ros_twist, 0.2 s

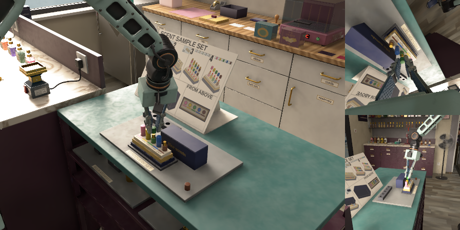R 557 38 116, 11 31 -94, -95 32 -1, 15. Camera 90 -673 645, 52 69 -50, 80 -60 1

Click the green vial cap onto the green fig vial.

twist: {linear: {x: -0.001, y: -0.003, z: -0.017}, angular: {x: -0.01, y: 0.04, z: 0.00}}
gripper: {position: 0.007}
